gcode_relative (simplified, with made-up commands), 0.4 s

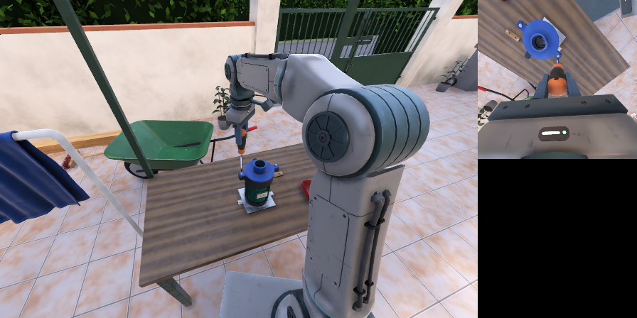R 506 210 395, 1 -2 -100, -93 37 -2, 31. Base. Head 7 42. Camera 7 160 751, 73 9 -67, 12 -99 0

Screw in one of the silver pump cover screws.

G91 G1 X-2.8 Y-0.3 Z-0.1 A-0.3 B0.0 C50.2 S0.0
